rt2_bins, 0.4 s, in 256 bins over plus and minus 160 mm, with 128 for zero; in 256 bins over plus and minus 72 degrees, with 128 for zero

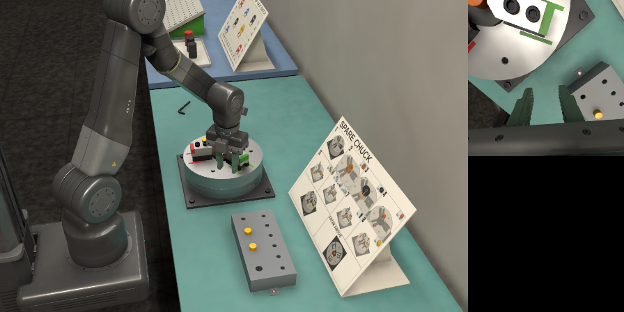R 432 195 156, 0 1 -100, 79 -61 0, 35. Base. Camera 195 -969 1051, 17 79 -59, 98 -22 0

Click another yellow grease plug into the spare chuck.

0 138 46 111 128 128 128 174 128 128 128
